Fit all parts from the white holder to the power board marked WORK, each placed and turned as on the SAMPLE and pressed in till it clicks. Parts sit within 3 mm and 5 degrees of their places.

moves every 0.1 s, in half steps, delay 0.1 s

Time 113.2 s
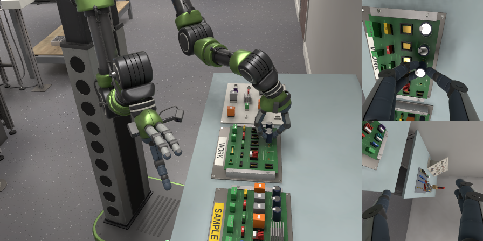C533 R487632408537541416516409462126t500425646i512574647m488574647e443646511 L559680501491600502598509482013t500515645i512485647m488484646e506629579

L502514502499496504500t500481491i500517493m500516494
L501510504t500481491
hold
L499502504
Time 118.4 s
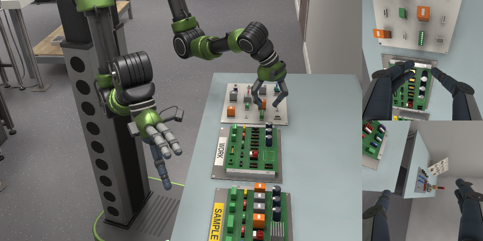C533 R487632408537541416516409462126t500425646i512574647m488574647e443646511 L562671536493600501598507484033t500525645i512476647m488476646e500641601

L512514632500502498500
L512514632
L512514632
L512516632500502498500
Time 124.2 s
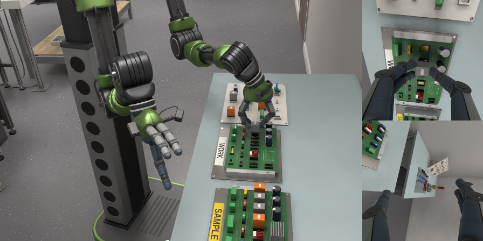C533 R487632408537541416516409462126t500425646i512574647m488574647e443646511 L549677513496600501598504482024t500520645i512480646m488480646e497638592

L502510502497500504500t500483493i500514495m500514495
L502514502t500478490i500518493m500517493
L501512504i500518493
L499510504i500519493m500518494
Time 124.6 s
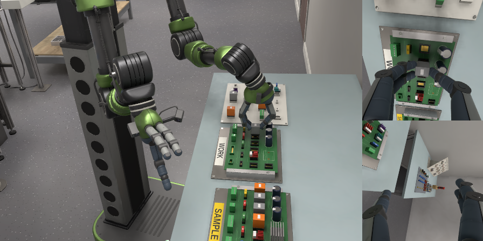C533 R487632408537541416516409462126t500425646i512574647m488574647e443646511 L549679513494600500598506482022t500519644i512480646m488480646e498638592

L497512504
L497514504
L497520504
L497528506
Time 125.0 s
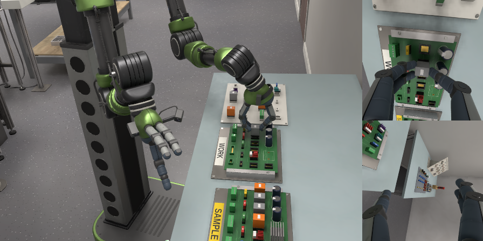C533 R486632408537541416516409462126t500425646i512574647m488574647e443646511 L549681513494600499598506482022t500519644i512480646m488480646e497638593

L497534508
hold
L497526508
hold
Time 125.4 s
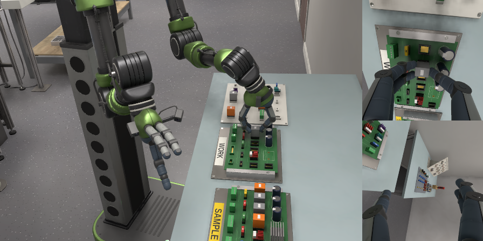C533 R486632408537541416516409462126t500425646i512574647m488574647e443646511 L549682513494600499598505482022t500519644i512480646m488480645e497638593

hold
L497510506
L499496504
L500494502
L500494502
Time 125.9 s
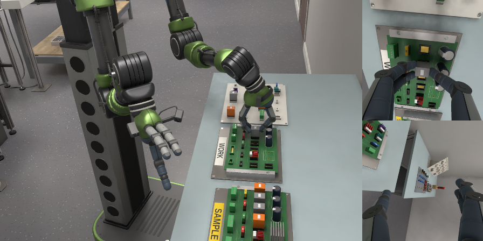C533 R487632408537541416516409462126t500425646i512574647m488574647e443646511 L549682513494600500598506482022t500519644i512480646m488480646e498638592

hold
hold
hold
hold
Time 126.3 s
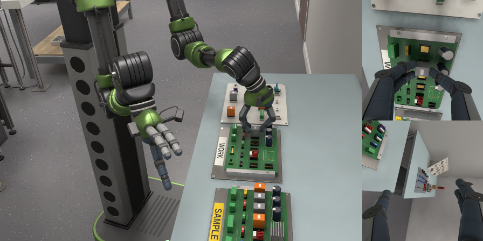C533 R487632408537541416516409462126t500425646i512574647m488574647e443646511 L549682513494600500598506482022t500519644i512480646m488480646e498638593

L499500506
L499504508t500484494i500514496m500513496
Lt500494498i500505499m500505499
Lt500501500i500499500m500499500
Lt500501500i500499500
L499502506
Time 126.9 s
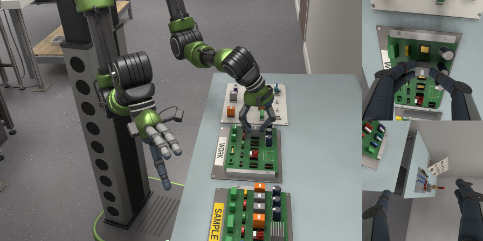C533 R486632408537541416516409462126t500425646i512574647m488574647e443646511 L549682513494600499598506482024t500521644i512479646m488479646e497638593

L497494506
L497484504
L497470504
L497456506
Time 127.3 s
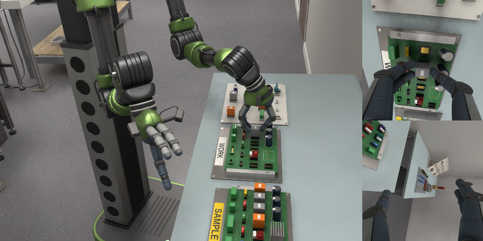C533 R487632408537541416516409462126t500425646i512574647m488574647e443646511 L549681513494600500598506482026t500522644i512479646m488478646e497639593

L495436517t500498499
L493426537t500501500i500497500m500498500
L488440573t500503501m500497500
L483468605t500504501
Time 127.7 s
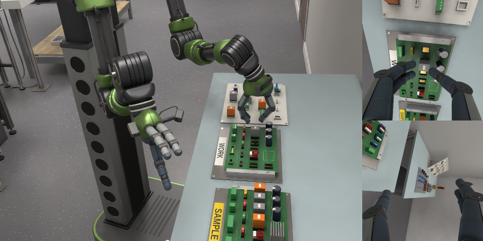C533 R487632408537541416516409462126t500425646i512574647m488574647e443646511 L549672516494600500598506482026t500521644i512478646m488478646e497639594

L479496626t500503501
L477514634502500498500
L477522634
L477526634t500501500
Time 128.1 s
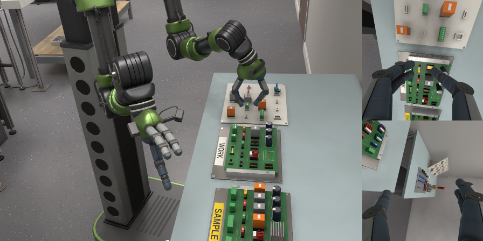C533 R487632408537541416516409462126t500425646i512574647m488574647e443646511 L546669535495600499598505482032t500525645i512476647m488476646e492644608

L477526634
L477526634
L478524632
L476526630502500498500
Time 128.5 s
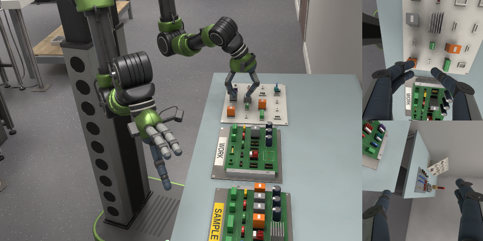C533 R487632408537541416516409462126t500425646i512574647m488574647e443646511 L542674561495600500598505482033t500525645i512476647m488476646e478648631

L479528612
L484530588
L490526553
L495520526
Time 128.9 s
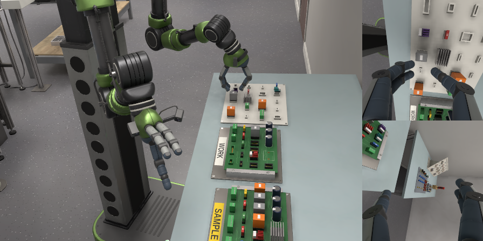C533 R487632408537541416516409463126t500425646i512574647m488574647e443646511 L539678578496600501598504482033t500525645i512476647m488476646e469647641

L499512508
hold
hold
hold
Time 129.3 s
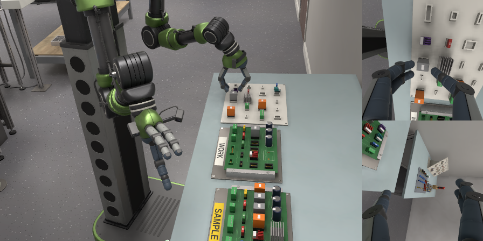C533 R487632408537541416516409462126t500425646i512574647m488574647e443646511 L539681581496600501598505482033t500525645i512476647m488476646e466646643

L498508502
L498518502
L498524502
L498522502
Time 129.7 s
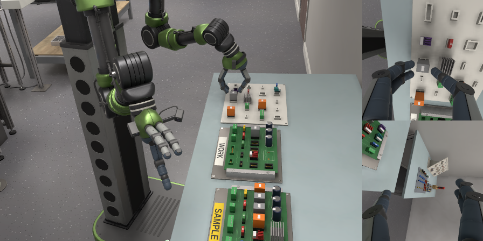C533 R487632408537541416516409462126t500425646i512574647m488574647e443646511 L539683581496600501598504482033t500525645i512476647m488476646e466646644

L498516502
L500510502
hold
L500502502
